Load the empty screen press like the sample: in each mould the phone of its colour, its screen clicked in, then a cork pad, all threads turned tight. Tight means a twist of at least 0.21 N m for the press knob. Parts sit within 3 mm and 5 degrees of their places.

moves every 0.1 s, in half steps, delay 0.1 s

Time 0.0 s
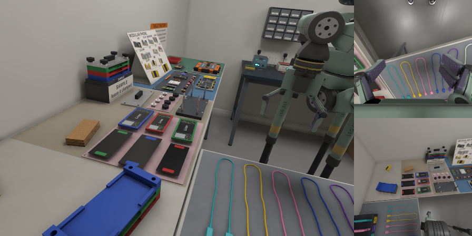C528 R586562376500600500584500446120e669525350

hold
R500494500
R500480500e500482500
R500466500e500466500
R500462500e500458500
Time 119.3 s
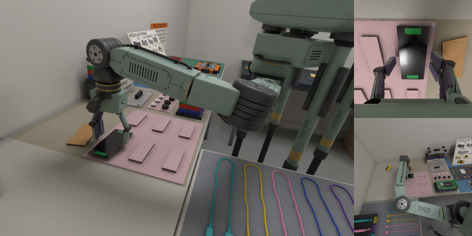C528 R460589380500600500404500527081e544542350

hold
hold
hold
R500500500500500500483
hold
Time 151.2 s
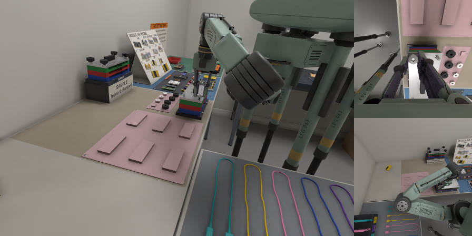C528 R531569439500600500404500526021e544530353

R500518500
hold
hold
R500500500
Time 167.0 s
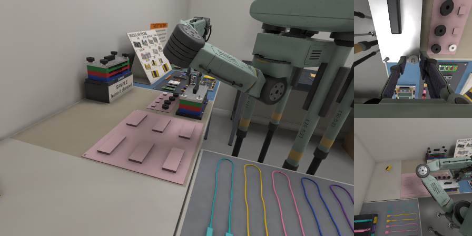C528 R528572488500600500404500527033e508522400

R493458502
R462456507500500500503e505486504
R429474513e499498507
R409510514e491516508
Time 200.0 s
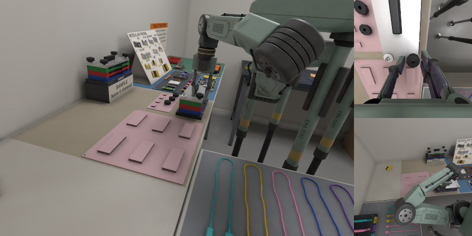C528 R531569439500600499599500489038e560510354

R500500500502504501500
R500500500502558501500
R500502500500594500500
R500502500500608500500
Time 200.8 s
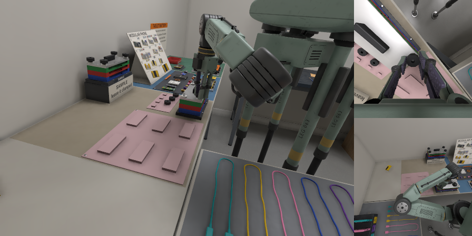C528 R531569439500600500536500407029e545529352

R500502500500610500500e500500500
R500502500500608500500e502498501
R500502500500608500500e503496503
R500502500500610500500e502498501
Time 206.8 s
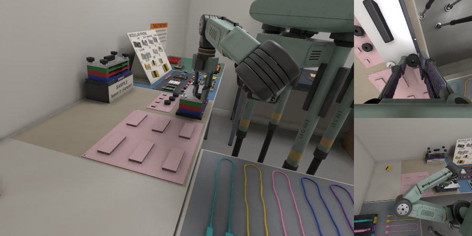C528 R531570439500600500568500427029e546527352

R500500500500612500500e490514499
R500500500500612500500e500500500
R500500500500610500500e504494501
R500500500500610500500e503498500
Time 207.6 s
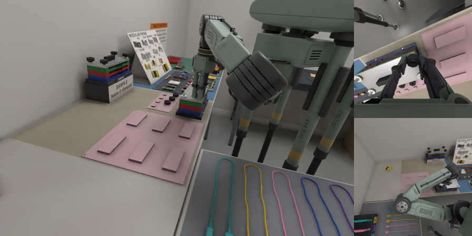C528 R531570439500600500423500436029e545529352

R499500502500610500500e502496501
R500500500500610500500e502498501
R500500500500612500500e503494503
R502500501500612500500e497500503
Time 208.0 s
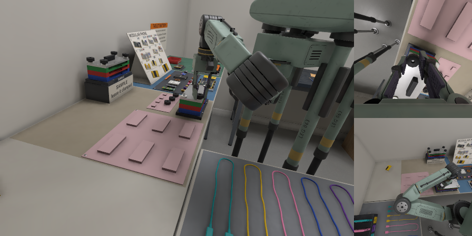C528 R531570439500600500401500511029e545529352

R502500501500610500500e500498500
R502500501500612500500e499498502
R502500501500612500500e499498502
R502500501500612500500e502496501
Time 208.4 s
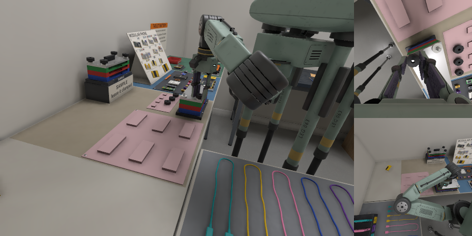C528 R531570439500600500439500579029e545529352

R502500501500614500500e500498500
R502500501500612500500e493506502
R502500501500608500500e494506500
R502500501500574500500e504492501
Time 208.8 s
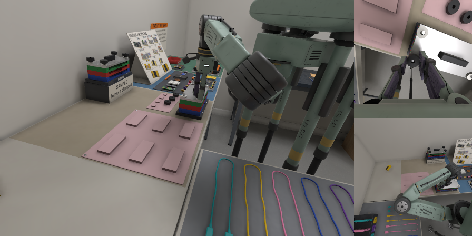C528 R531570439500600500514500599029e545529352

R502500501500542500500e514480499
R500500500500520500500
hold
hold
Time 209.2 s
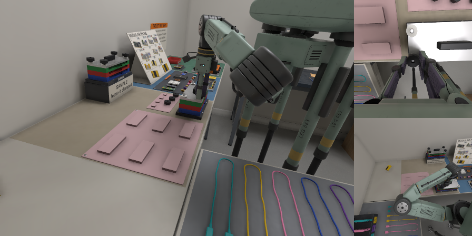C528 R531570439500600500531500595029e546527352

R502500501500502500511
hold
hold
R498500499500502500500
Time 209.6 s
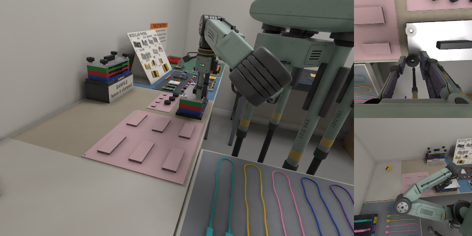C528 R531570439500600500532500595040e546527352

hold
R500500500
hold
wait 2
R500494500500492500500
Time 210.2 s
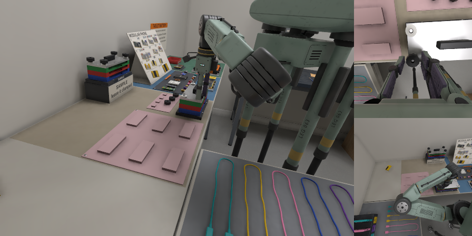C528 R531570439500600500533500595040e546527352

R500488500500484500500
R500480500500474500500e520470501
R500474500500466500503e526460504
R493478505500462500500e520460507
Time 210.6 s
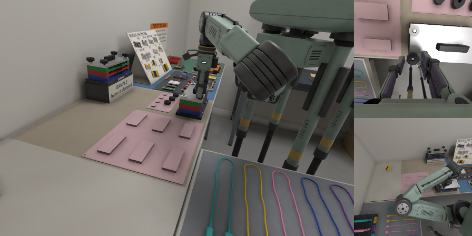C528 R531566439500600500515500599042e550522353

R487486510500462500500e512464510
R483494514500462500500e498472514
R477498517500462500500e476494513
R476500519500462500500e474494515
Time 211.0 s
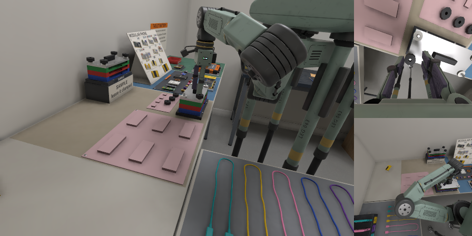C528 R528564442500600500487500599043e549516355

R477500517500462500500e474498515
R479500519499462502500e470502514
R477500517502462501500e467510517
R476500519502462501500e469510515
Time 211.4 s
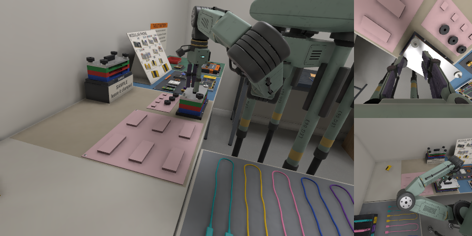C528 R523564446500600500460500592043e543517359

R477500517500462500500e476498516
R476500519500462500500e472502518
R476500519500462500500e474502518
R476502519500462500500
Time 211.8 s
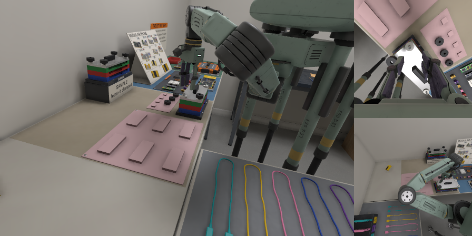C528 R518564450500600500436500577043e537517363

R477500517499462502500e482494519
R479500519500462503500e474506518
R479502519502464501500e479504516
R476502519500462500500e473510516
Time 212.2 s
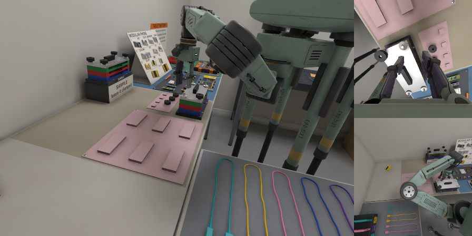C528 R513564454500600500418500557043e533517367

R476502519500462500500e474508518
R477506517500462500500
R479506516500462500500e484502515
R480508517500462500500e476516516
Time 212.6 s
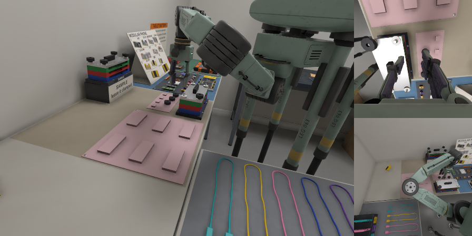C528 R508565458500600500405500531043e528517371

R477510517502462501500
R477512517502462501500
R480512517500462500500e484502515
R481512516500464500500e476518516
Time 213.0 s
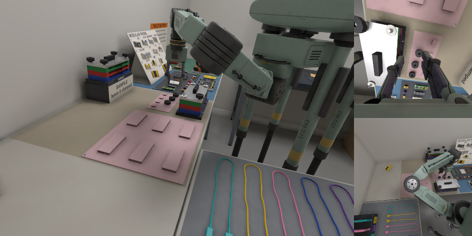C528 R504568462500600500400500503043e524518374

R480514514500464500500e481510516
R481514516500462500500
R486516514499462502500
R488520508499462502500e486516507
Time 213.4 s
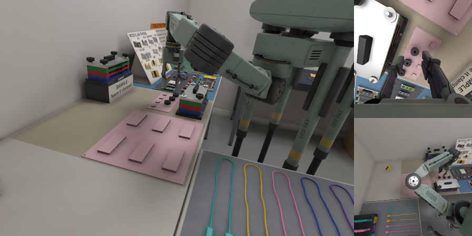C528 R500571465500600500403500476043e522519378

R493524505502464501500e484530500
R499528502502464501500
R500528500500466500500
R500530500500474500500
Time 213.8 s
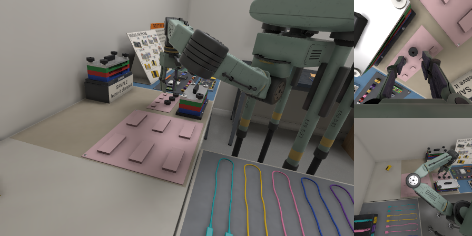C528 R499576465500600500413500451043e520522378

R500532500500484500500
R500526500
R500518500
R500510500
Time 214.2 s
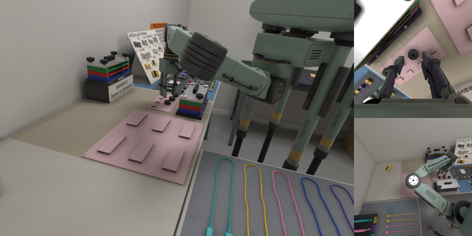C528 R499582465500600500416500445043e519524377

R500506500
hold
hold
hold
R500512500
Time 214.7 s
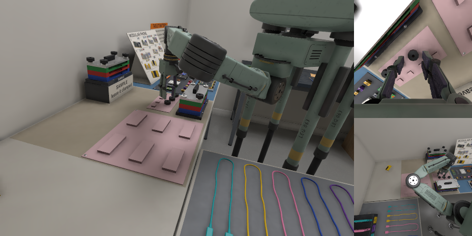C528 R499583465500600500416500445043e519525377

R500524500
R500532500
R500530500e498508499
R500526500e498506499
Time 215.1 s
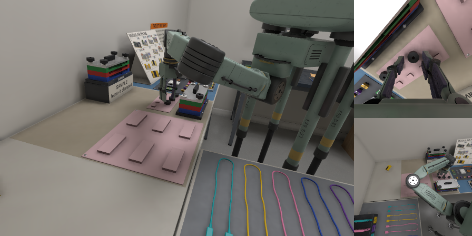C528 R499588465500600500416500446043e518527377

R500518500e498506499
R500510500e498506499
Re500502500
hold
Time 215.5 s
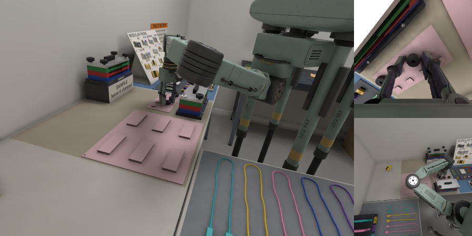C528 R499591465500600500416500445043e518528377

R500500500500500500481
hold
hold
hold
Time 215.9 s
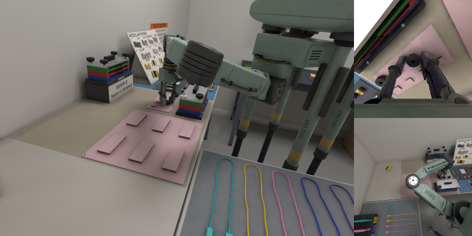C528 R499591465500600500416500445032e518528377

hold
hold
R500500500500500500493
R500500500500500500504
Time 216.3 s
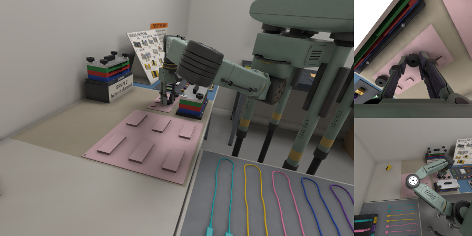C528 R499591465500600500416500445029e518528377

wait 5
R500478500
R500458500500498500500
R500446500500488500500
R500446500500474500500
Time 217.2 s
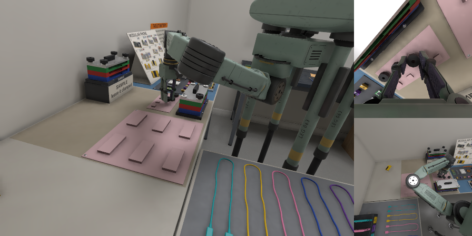C528 R499584465500600500418500443029e519525377

R500446500500466500500e507476504
R500448500500464500500e502490504
R501452496500464500500e504490501
R508458491500464500500e515478495
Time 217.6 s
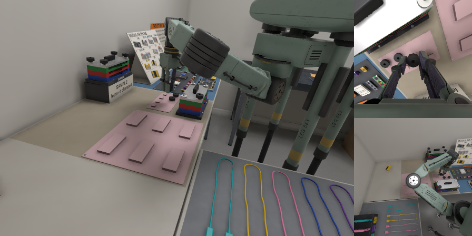C528 R499573465500600500435500424029e520521378

R517466477500464500500e527474484
R527476468500464500500
R530482462500464500500e531498466
R530484462500464497500e523514467
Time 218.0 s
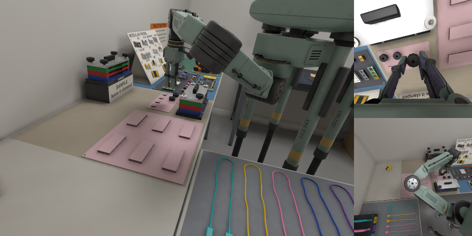C528 R504567459499600500458500409029e527518372

R531488461500462497500e530508465
R532490459498464499500
R532490459498464499500
R532490459500464500500
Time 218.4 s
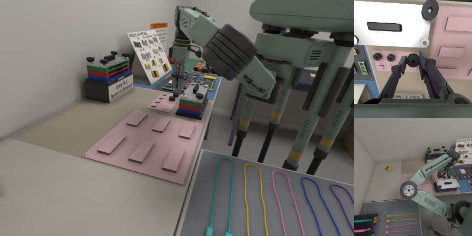C528 R511564451500600500484500401029e534518365

R528494464500468500500
R525498471498474499500
R516508482498482499500
R508516491
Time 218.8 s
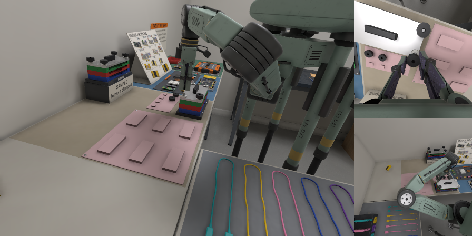C528 R516564444500600500503500400029e543517359

R503514497
R500506500
hold
hold
hold
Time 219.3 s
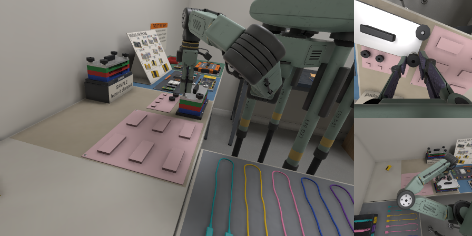C528 R516566444500600500504500400029e543517359

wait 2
R498502499
R496506499
R497510500
R500512500
R500512500
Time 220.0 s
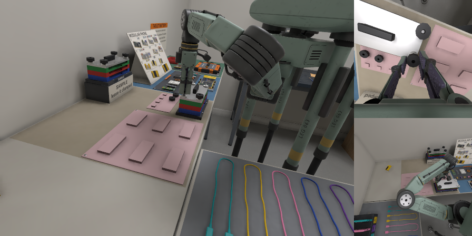C528 R515568444500600500504500400029e542518358

R500510500
R500506500
hold
hold
R500504500500544500500
